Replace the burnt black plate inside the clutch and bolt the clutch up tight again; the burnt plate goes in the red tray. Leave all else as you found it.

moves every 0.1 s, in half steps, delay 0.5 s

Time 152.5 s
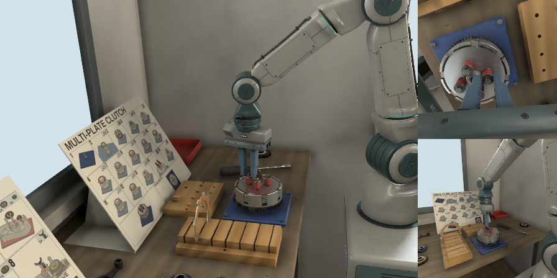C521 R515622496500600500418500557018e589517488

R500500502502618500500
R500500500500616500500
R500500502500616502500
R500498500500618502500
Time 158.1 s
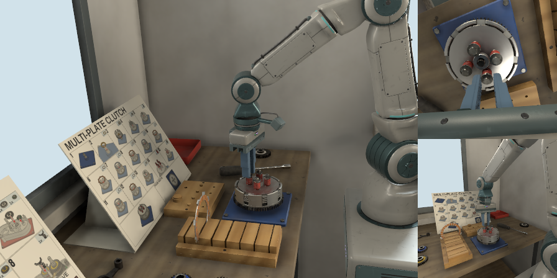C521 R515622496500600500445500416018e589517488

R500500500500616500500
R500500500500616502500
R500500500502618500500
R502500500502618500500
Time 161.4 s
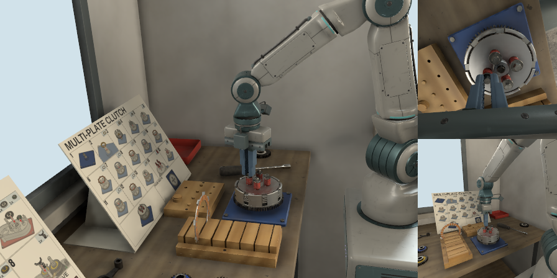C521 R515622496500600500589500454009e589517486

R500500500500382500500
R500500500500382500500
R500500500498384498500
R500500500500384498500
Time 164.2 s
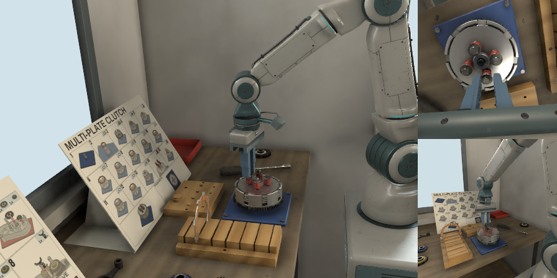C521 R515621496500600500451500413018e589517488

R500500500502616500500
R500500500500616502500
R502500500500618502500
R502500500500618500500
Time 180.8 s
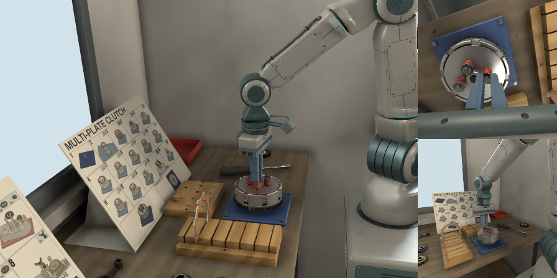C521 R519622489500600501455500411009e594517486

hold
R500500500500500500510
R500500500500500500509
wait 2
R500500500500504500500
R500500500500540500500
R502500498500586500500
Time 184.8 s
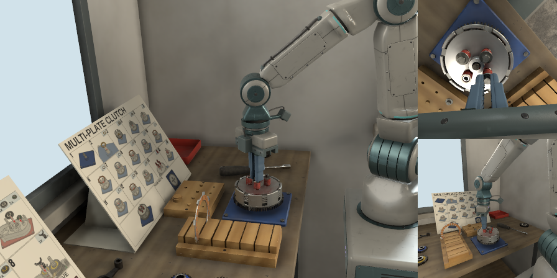C521 R519622489500600500555500416009e594517485

R500500498498382498500
R502500498498382500500
R502500498498382500500
R500500498500382498500
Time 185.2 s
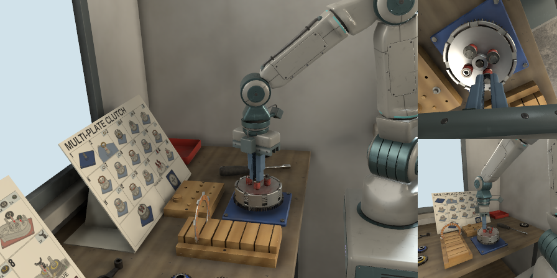C521 R519622489500600500584500445009e594517485

R500500498500382498500
R502500498500382498500
R502500498500382498500
R502500498498382498500
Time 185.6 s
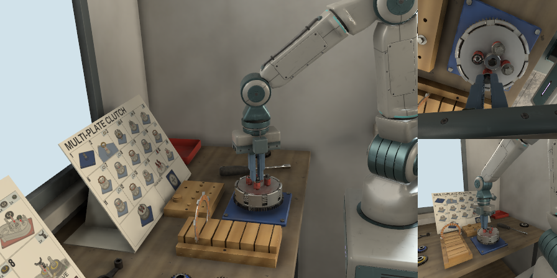C521 R519622489499600500596501529009e594517486

R502500498498382498500
R502500498500382498500
R502500498500382498500
R502500498500382498500
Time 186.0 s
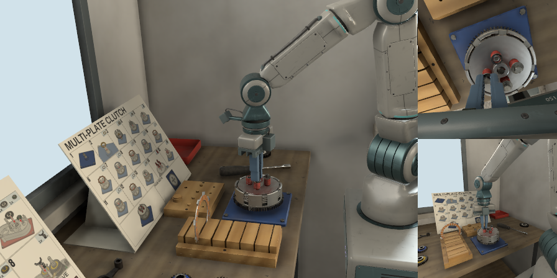C521 R519622489500600500539500592009e594517486

R502500498500382498500
R502500498498382498500
R500500498498382498500
R500500498500382498500
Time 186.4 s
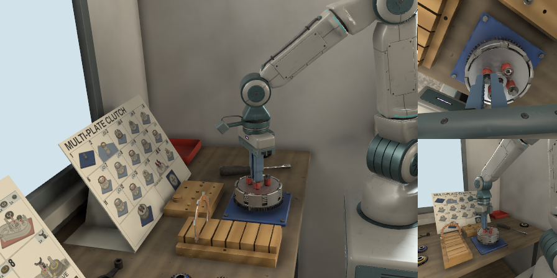C521 R519622489500600500455500589009e594517487

R500500498500382500500
R502500498498382500500
R502500498498382498500
R500500498500386498500
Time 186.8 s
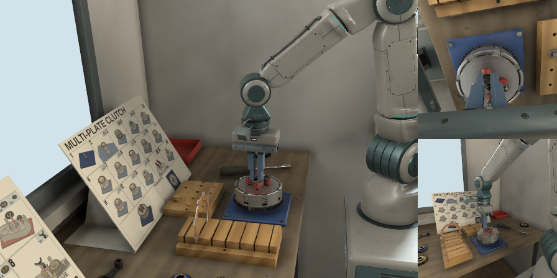C521 R519622489500600500403500523009e594517487

R500500498500422500500
R500500498498468500500
hold
hold
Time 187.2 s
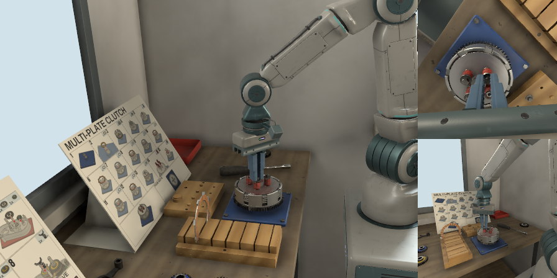C521 R519622489500600500420500440009e594517487

R500500498500500500510
R500500498500500500509
R500500500500502500500
R502500502500540500500
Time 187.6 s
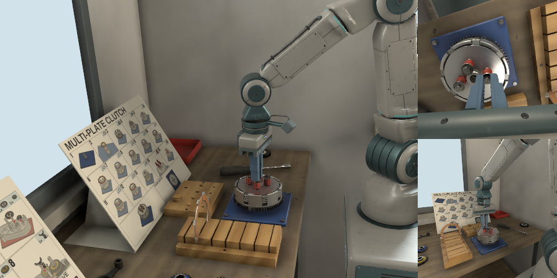C521 R519622489500600500455500411009e594517487

R500500500500586500500
R500500500500610500500
R500500500500616500500
R500500500500618502500
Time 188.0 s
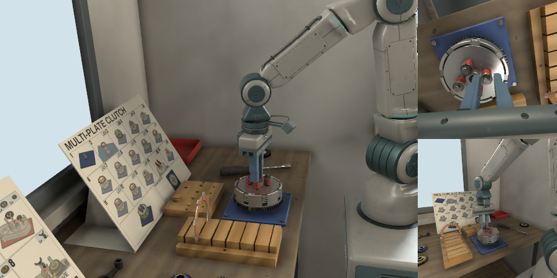C521 R519622488500600500455500411019e594517487

R500500500502616500500
R500500500502616500500
R500500500500618500500
R502500500500618502500
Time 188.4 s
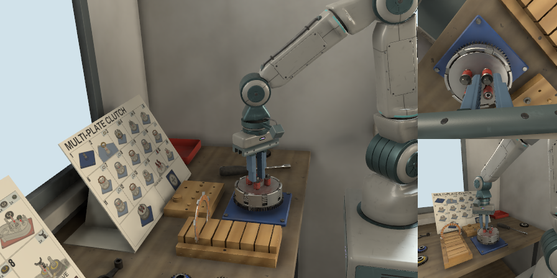C521 R519622488500600500411500454018e594517487

R500500502500616500500
R500500500500616500500
R500500500500618500500
R500500500502618500500
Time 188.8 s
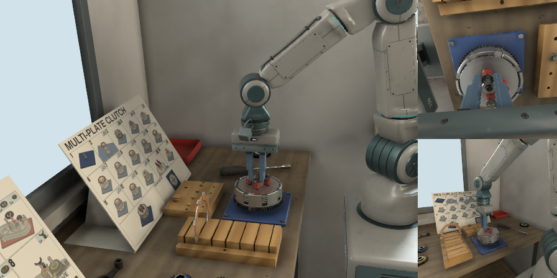C521 R519622488500600501408500539018e594517487

R500500500502616500500
R500500500500616502500
R500500500500616502500
R500500500500618500500
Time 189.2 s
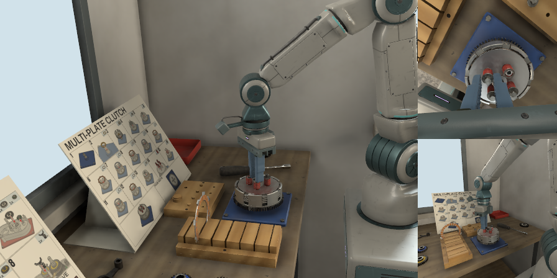C521 R519622488500600500470500596018e594517487

R500500500500618500500
R500500500500616500500
R500500500500616502500
R500500500502618502500
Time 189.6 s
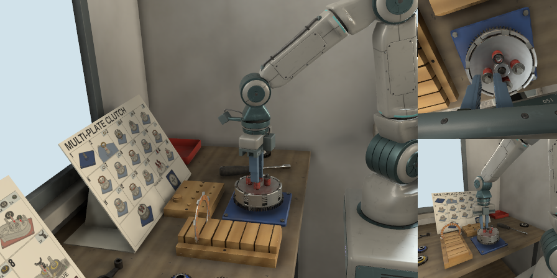C521 R520622488500600500554500584018e594517487

R502498500500618500500
R500498500500616500500
R500500502500614500500
R500500500500578500500
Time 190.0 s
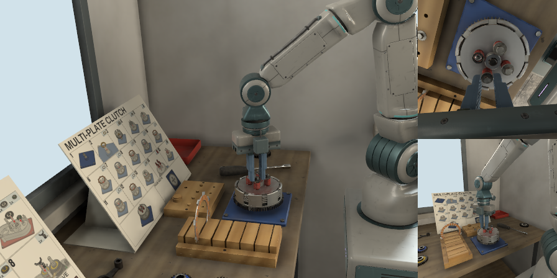C521 R519622488500600500599500513018e594517487

R500500500500532500482
hold
hold
hold
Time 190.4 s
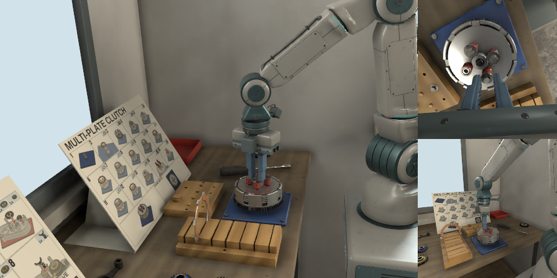C521 R519621488500600500574500432018e594517487

R500500498500496500500
R500500498500460500500
R500500498500414500500
R500500498500388500500
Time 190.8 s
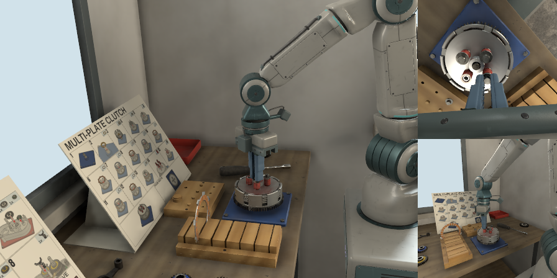C521 R519622489500600500555500416009e594517487

R500500498500382500500
R500500498498382500500
R500500498498382498500
R500500498498382498500
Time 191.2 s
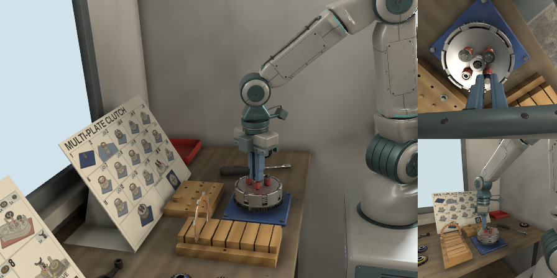C521 R519622489500600500570500429009e594517487

R502500498498380500500
R502500498498380500500
R500500498500382498500
R500500498500382498500
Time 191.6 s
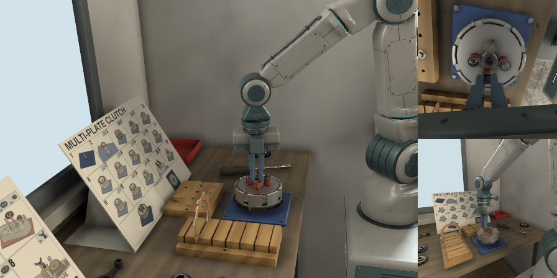C521 R519621489500600500600500507009e594517487

R500500498498382498500
R502500498498382500500
R500500498498382500500
R500500498500380498500
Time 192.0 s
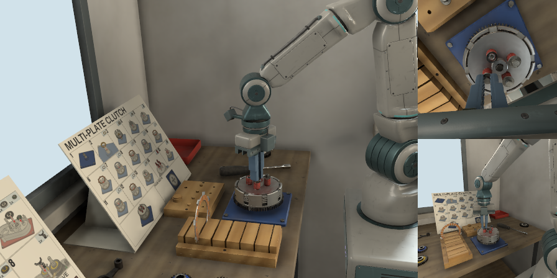C521 R519621489500600500558500581009e594517488

R500500498500380498500
R500500498498382500500
R500500498498382500500
R500500498498382498500
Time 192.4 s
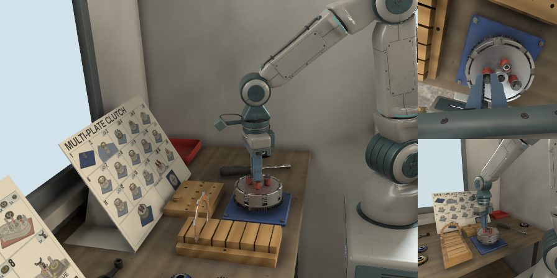C521 R519621489500600500476500597009e594517488

R500500498498382498500
R500500498498380500500
R502500498498380500500
R502500498500382500500
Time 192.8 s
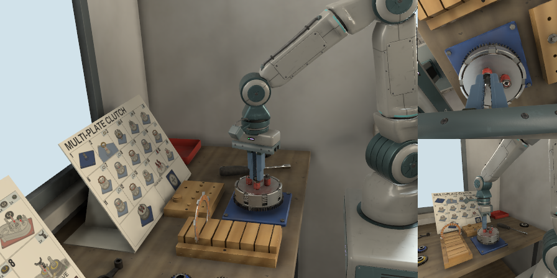C521 R519621489500600500410500544009e594517488

R500500498500386500500
R500500498498420498500
R502500498498466498500
hold
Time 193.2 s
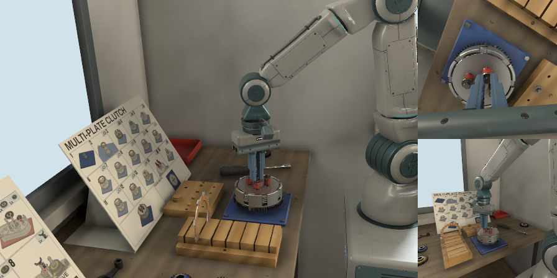C521 R519621489500600500409500459009e594517488

hold
R500500500500500500500
hold
hold
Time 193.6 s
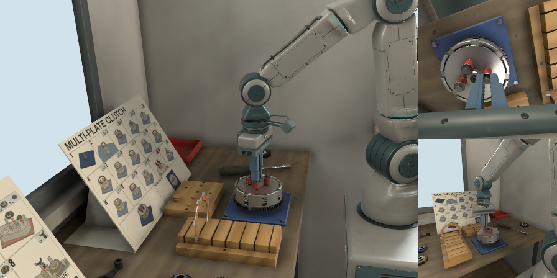C521 R519621489500600501454500411009e594517488

hold
R500500500500500500510
R500500500500500500509
R500500500500510500500
R500500500500552500500
R500500498500594500500
R500500498500614500500
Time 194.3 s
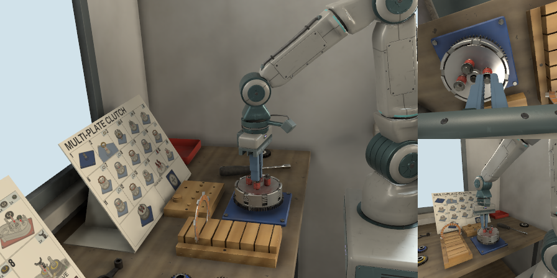C521 R519621489500600501455500411014e594517488

R502500500502616500500
R502500502502616500500
R500500500500618502500
R500500500500618502500
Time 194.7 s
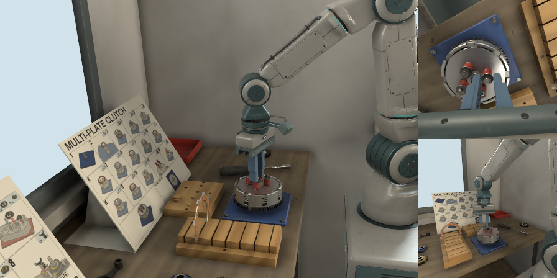C521 R519621489500600500433500425018e594517488

R500500500500616500500
R500500500500616500500
R500500500502618500500
R500500500502618500500
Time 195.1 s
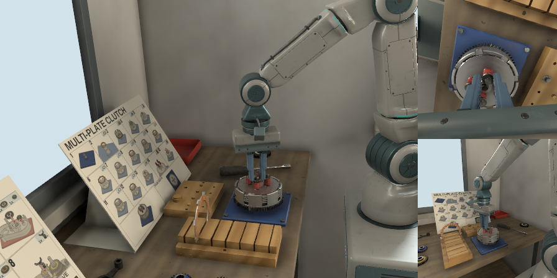C521 R519621489500600500401500514018e594517488

R500500500500616500500
R500500500500616500500
R500500500500618500500
R500500500500618500500
